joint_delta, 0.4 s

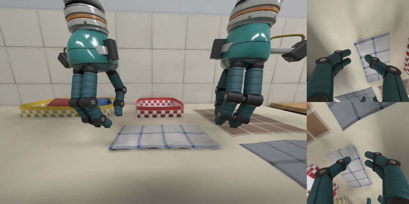R joints 102 76 -58 138 96 -88 -73, 374 -154 868, 6 9 -99, -93 35 -2, 32, tips 0 -25 145, 12 24 147, -12 24 146. L joints 132 64 -93 129 -81 68 70, 394 75 863, 5 -12 -99, 93 -35 9, 32, tips 0 25 145, 12 -24 147, -12 -24 147. Torso joints 359. Base. Head -3 12. Camera 185 -5 933, 98 -5 -21, -5 -100 0

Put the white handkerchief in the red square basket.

R522456490495473486697504t500498500i500501500m500503500 L475452524379560536259504t500502500i500499500m500499500 B500500500
